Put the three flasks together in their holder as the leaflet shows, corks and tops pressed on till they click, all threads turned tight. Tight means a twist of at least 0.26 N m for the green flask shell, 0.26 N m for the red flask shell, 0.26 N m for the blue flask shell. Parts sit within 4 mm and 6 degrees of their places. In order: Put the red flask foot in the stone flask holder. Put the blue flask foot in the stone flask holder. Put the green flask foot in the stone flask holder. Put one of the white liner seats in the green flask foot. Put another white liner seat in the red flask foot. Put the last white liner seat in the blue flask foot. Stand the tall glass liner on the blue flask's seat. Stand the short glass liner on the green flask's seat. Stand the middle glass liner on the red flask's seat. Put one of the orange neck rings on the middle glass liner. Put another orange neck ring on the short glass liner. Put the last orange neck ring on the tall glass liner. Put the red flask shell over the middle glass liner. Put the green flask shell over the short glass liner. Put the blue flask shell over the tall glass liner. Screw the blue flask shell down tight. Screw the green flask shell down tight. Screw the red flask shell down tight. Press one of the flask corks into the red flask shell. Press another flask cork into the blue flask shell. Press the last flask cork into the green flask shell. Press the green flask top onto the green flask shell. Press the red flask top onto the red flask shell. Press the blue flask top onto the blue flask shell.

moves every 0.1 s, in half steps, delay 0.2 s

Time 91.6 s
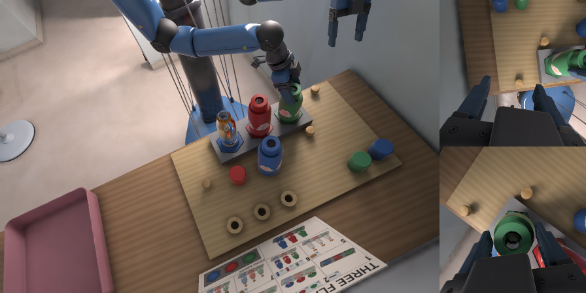C563 R536664375536592486465500406070e438614406 L576641402505591458401500489070e507620457

R498454493498498499500
R488458477497494495500
R477464456498492490500
R463466431497490487500
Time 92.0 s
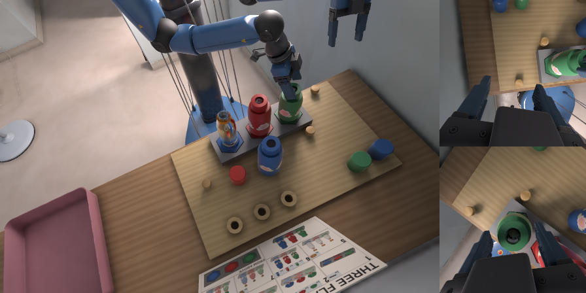C563 R535655375537592486465500406070e438614406 L576641402505591458401500489070e507620457

R454466414496488486500
R451472404495486483500
R452480400495484481500
R454492398495482478500
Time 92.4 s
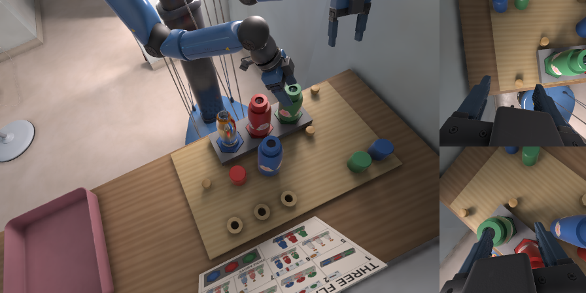C563 R528647361546588487473500404070e432616403 L576641402505591458401500489070e507620457

R454504401495482478500
R458516412495484478500
R465524428496486479500
R475522451498490483500
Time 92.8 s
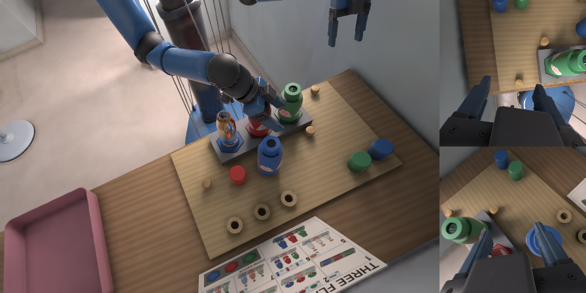C563 R518645339561579492486500401070e425617397 L576641402505591458401500489070e507620457

R487516472499492489500
R494508488
hold
hold
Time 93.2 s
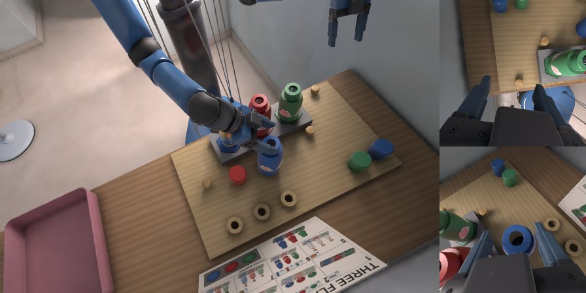C563 R512650327571570497495500400070e423616393 L576641402505591458401500489070e507620457

hold
R502508501
R500518503
R499526502
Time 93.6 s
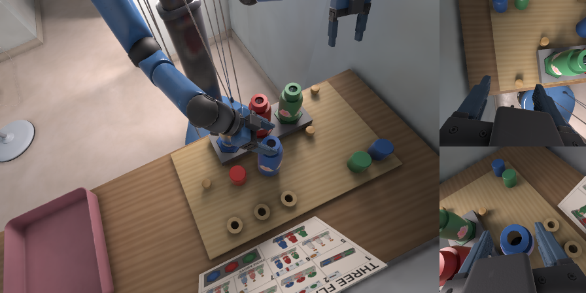C563 R512650327572570497495500400070e423616393 L576641402505591458401500489070e507620457

R500528500
R500528500
R500526500
R499520502
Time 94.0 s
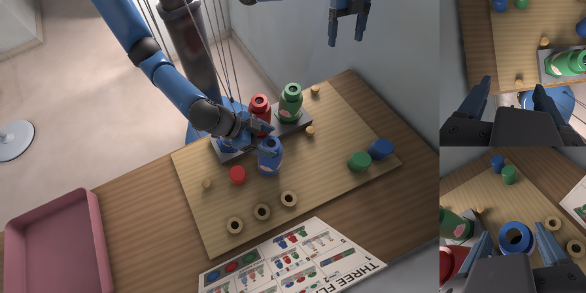C563 R512655327572570497495500400070e423616393 L576641402505591458401500489070e507620457

R500512500498500499500
R500506500
hold
hold
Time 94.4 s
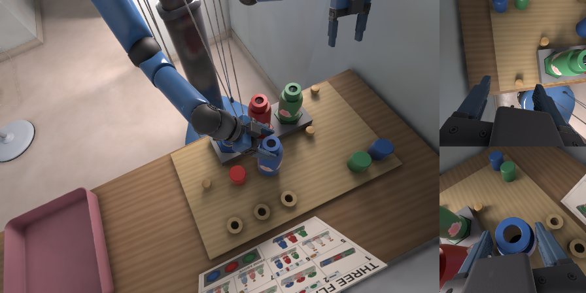C563 R512659327572569496495500400070e422616393 L576641402505591458401500489070e507620457

R499500502500500500477
hold
hold
hold
hold
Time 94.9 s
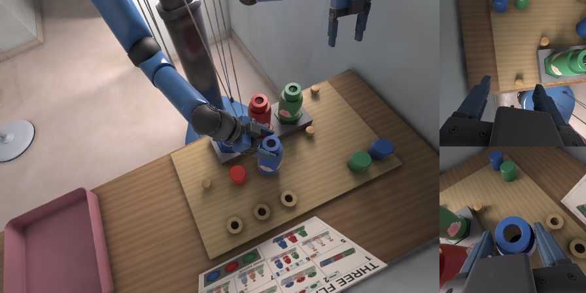C563 R512660327572569496495500400061e422617394 L576641402505591458401500489070e507620457

hold
R500490500
R497472500
R491446505
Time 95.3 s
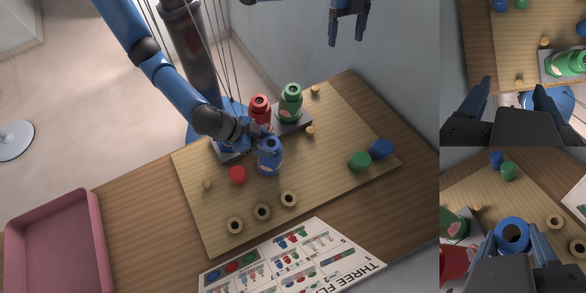C563 R512660327572569496495500400052e422617394 L576641402505591458401500489070e507620457

R480418512
R473398517
R471386520
R468382523500500500500
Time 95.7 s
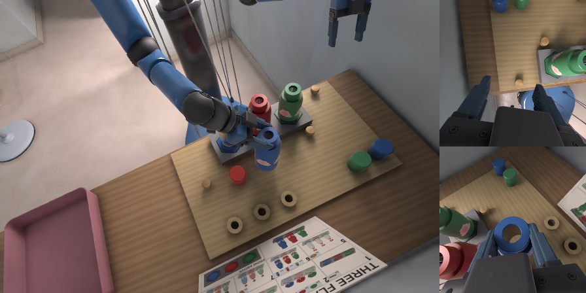C563 R509646329572570496495500400052e421617395 L576641402505591458401500489070e507620457

R467382522
R464382525501502498500
R460384530
R454398535
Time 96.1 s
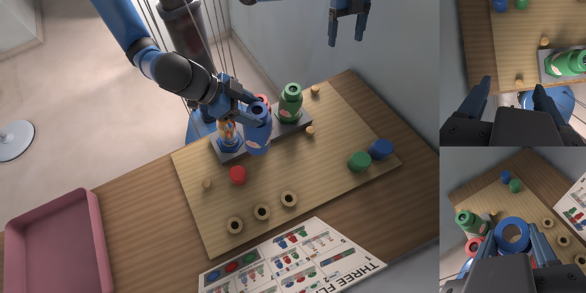C563 R502621334571570495494500400052e420617395 L576641402505591458401500489070e507620457

R445422543500500500500
R437452549500502500500
R430482554
R437502549
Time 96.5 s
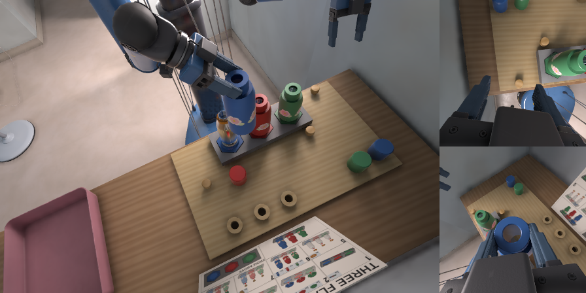C563 R492602340572570495493500400052e420617393 L576641402505591458401500489070e507620457

R454510538
R475508521
R491504508
hold
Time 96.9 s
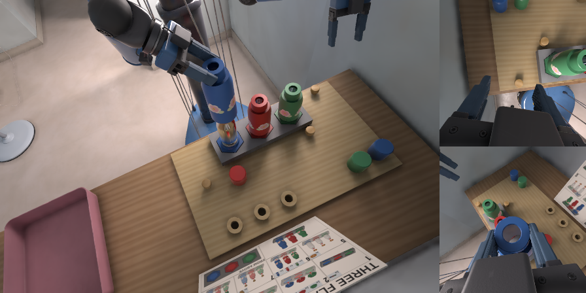C563 R479601351572570494492500400052e413619402 L576641402505591458401500489070e507620457

R501500498
hold
hold
R497520500
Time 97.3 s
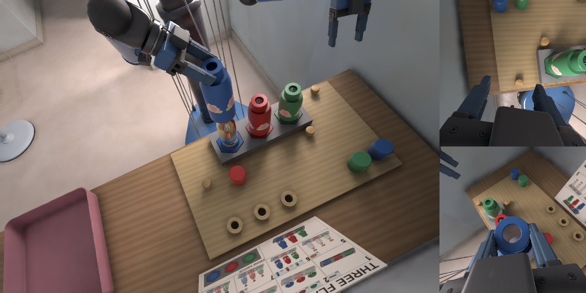C563 R478602351571570494492500400052e412620403 L576641402505591458401500489070e507620457

R496546502
R497566503
R499574502498502499500
R500580500
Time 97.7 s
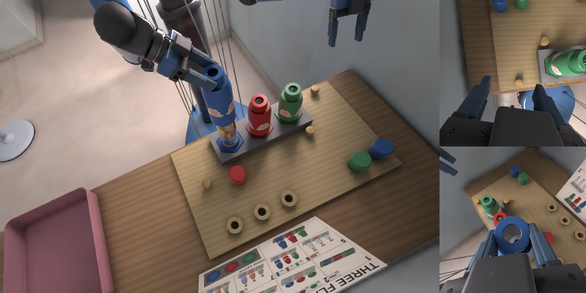C563 R478609351572570495493500400052e410620407 L576641402505591458401500489070e507620457

R500582500500500500500
R499580502
R497576500
R498570499
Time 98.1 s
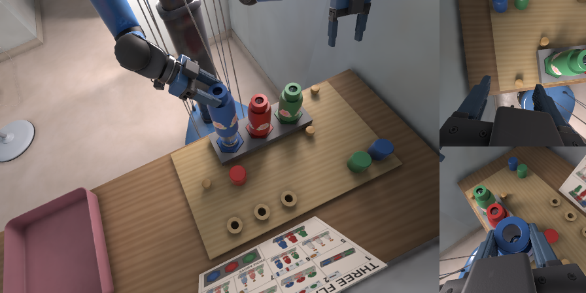C563 R478624351572569494492499400052e405620419 L576641402505591458401500489070e507620457

R500564500
R499554502
R499544502
R499534502
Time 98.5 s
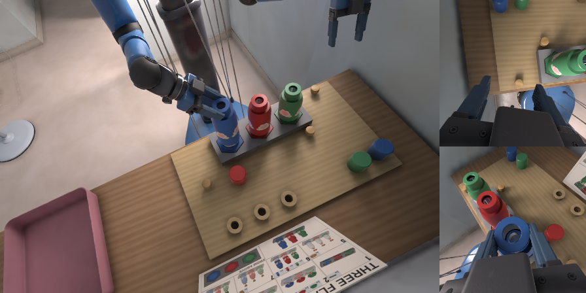C563 R478640351572569494492500400052e402620424 L576641402505591458401500489070e507620457

R500526500
R500516500
R500508500
hold
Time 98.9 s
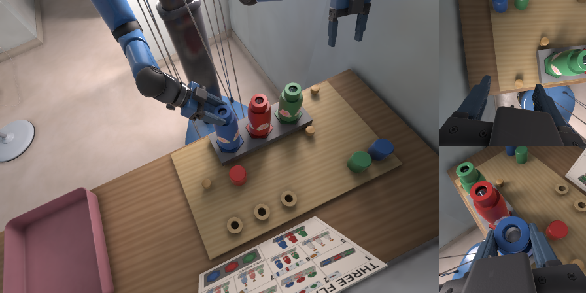C563 R478649352572569494492500400052e401620426 L576641402505591458401500489070e507620457

hold
R500502500500512500500
R500502500500524500500
R500504500500538500500
R498504499500552500500
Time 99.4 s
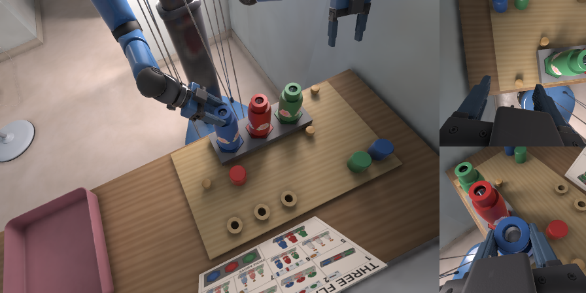C563 R478649351572569492489500401052e400619427 L576641402505591458401500489070e507620457

R498504499500558503500
R498506499502560501500
R498506499502560501500
R498504499502558501500
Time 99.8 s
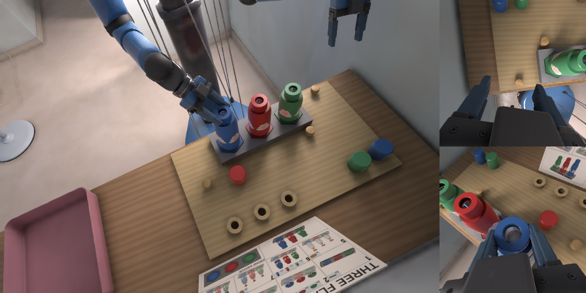C563 R478649351564569467455499411052e392617434 L576641402505591458401500489070e507620457

R498504499502552501500
R498504499502544501500
R498504499501530498500
R498502499501518498500
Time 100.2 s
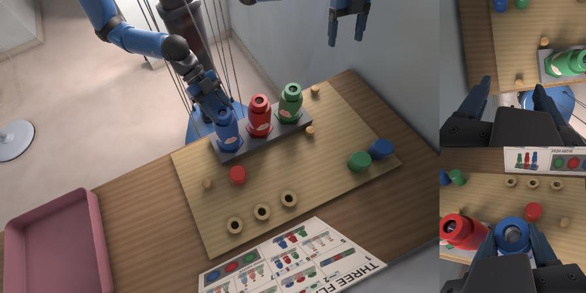C563 R478649351545569443422499437052e386617429 L576641402505591458401500489070e507620457

R500502500500510500500
hold
hold
R498502499
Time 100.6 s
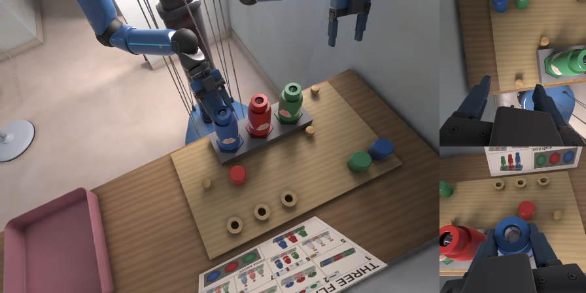C563 R478649351535569437413499450052e387618426 L576641402505591458401500489070e507620457

R498502499501500498540
R500502500500500500540
R500502500500500500540
R500500500501500498534
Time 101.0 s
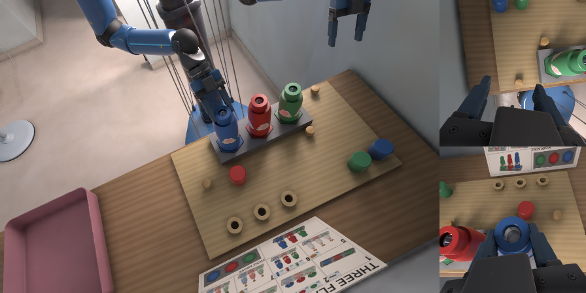C563 R477649351535569437413499451052e387618426 L576641402505591458401500489070e507620457

R498500499
hold
hold
L497496497503494500500
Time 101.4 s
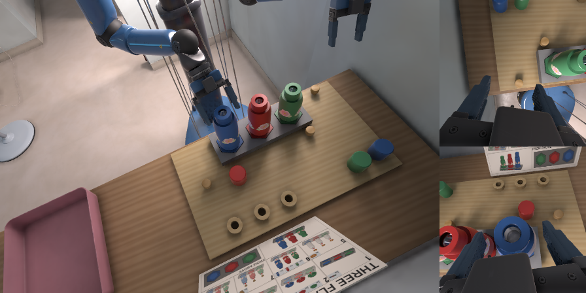C563 R477650351536569437413500451094e387618426 L576641402505591458401500489070e507620457

L492492491506486502500
L477488474509474502500
L460486455512462502500
L442490445512450504500
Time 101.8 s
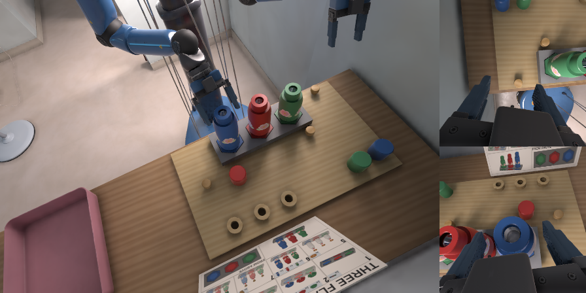C563 R477650351536569437413500451094e387618426 L575640401506592460401500484070e507620457

L431494442512442507500
L426504445511438509500
L425518452511436509500
L423534461510434510500
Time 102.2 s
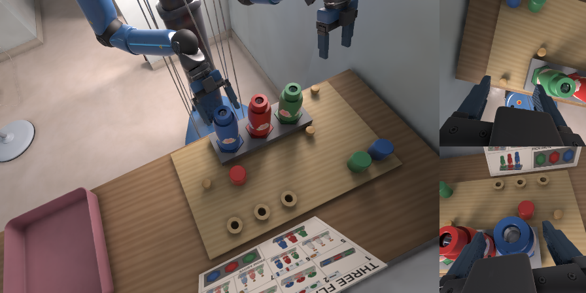C563 R477650351536569437413500451094e387618426 L563638390516595473413500450070e506620457

L420546466507432513500
L424550470506436512500
L433550472504444511500
L451538478502456510500
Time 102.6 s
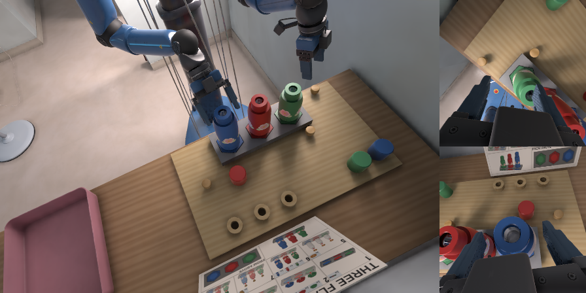C563 R477650351536569437413500451094e387618426 L549644382519597487442501418070e507620454

L470522486501470508500
L487510494499484504500
L496504499499494502500
hold
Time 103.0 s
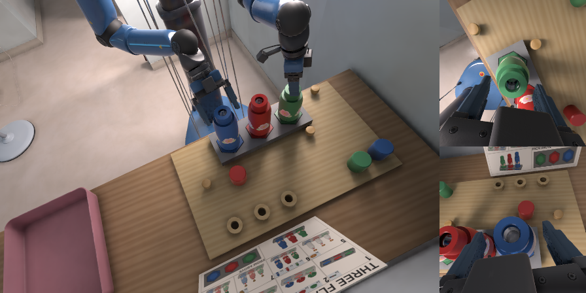C563 R477650350536569437413500451094e387618426 L535653376514599498479501402070e507620451

hold
R500504500506502505500 L499520502501500508500
R500510500514500508500 L499542502503500518500
R500514500520500511500 L499548502505500519500
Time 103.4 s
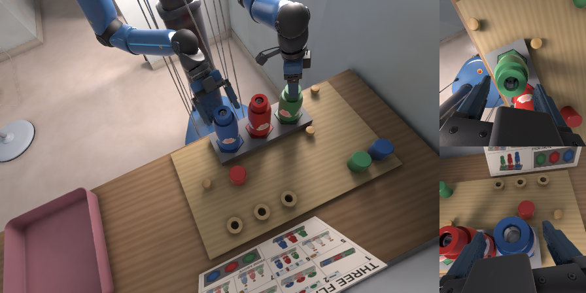C563 R477650351536569437413500451094e387618426 L535654376514599497482500402070e507620451

R502516501526500513500 L500540500503496515500
R500516503527500514500 L500524500500474510500
R499516502526500516500 L500506500499450504500
R499516502526500516500 L499498502500426500500
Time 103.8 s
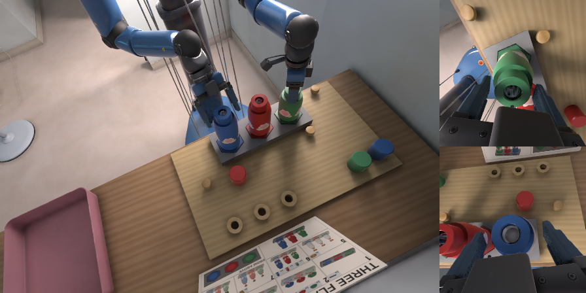C563 R477653351530580448413500451094e393619423 L534663376501600500483501401070e508620450

R499516502526500516500 L498498499500408500500
R499516502526500516500 L498500499500400500500
R499516502526500513500 L500500500500400500500
R499516502526500513500 L500500500500400500500
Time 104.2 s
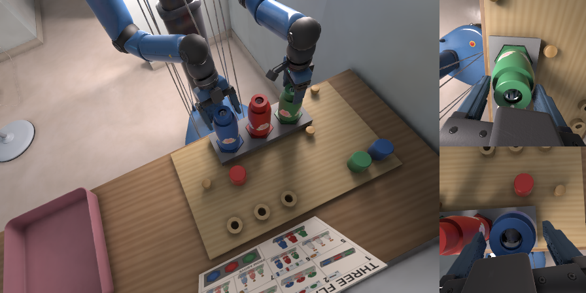C563 R477656351520592465413500451094e403620418 L534664376499600500535500406070e508620450

R499516502526500516500 L500500500500400500500
R499516502524500514500 L500498500500400500500
R499514502523500513500 L500498500500404500500
R500512500520500511500 L500500500501424498500
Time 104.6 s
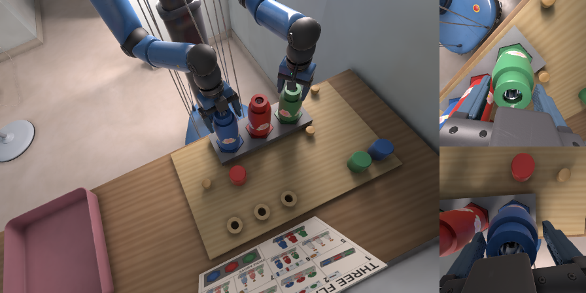C563 R477660351509598484413500451094e412620411 L534664376500600500590500457070e508620450

R500508500517496508500 L500500500501450498500
R500504500508474506500 L500500500500476500500
R500502500503446503500
R500500503500418500500
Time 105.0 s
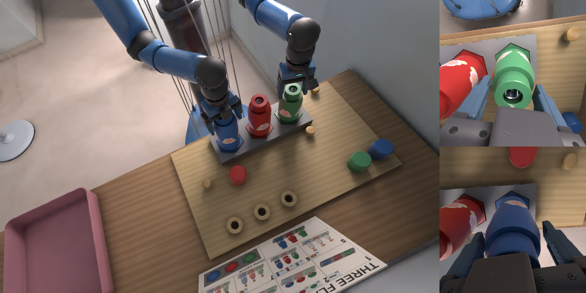C563 R477663352501600499414500450094e418619405 L534664376500600500599500512070e508620450

R499498502500400500500 L499498502500500500500
R500498500500394500500
R500500500500394500500
R500500500500392500500
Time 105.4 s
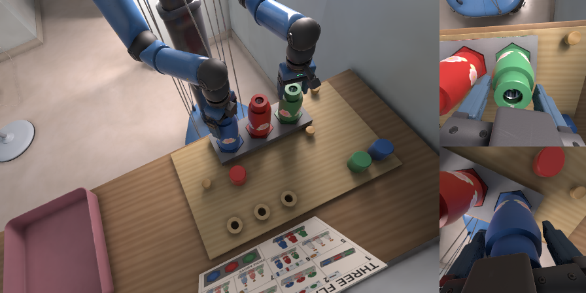C563 R477663352500600500455500411094e418619404 L534664376500600500599500516070e508620450

R500500500500392500500
R500500500500392500500
R500500500500392500500
R500498500498392499500
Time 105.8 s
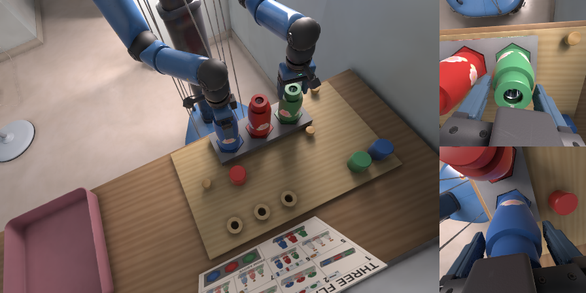C563 R477663352500600500533500406094e419619404 L534664376500600500599500516070e508620450

R500498500500392500500
R500500500500392500500
R500500500500392500500
R499500502500392500500
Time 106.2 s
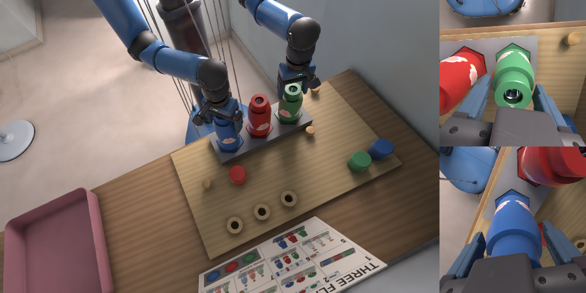C563 R477663352500600500592500460094e418619404 L534664376500600500599500516070e508620450

R500498500500396500500
R500500500500420500500
R500500500500448500500
R499500502500474500500
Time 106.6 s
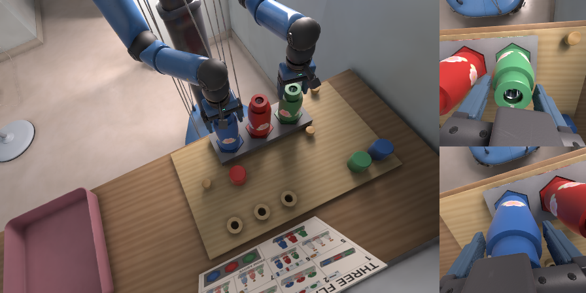C563 R477663352500600500592500539094e418619404 L534664376500600500599500516070e508620450

R500498500500492500500
hold
R500500500
hold
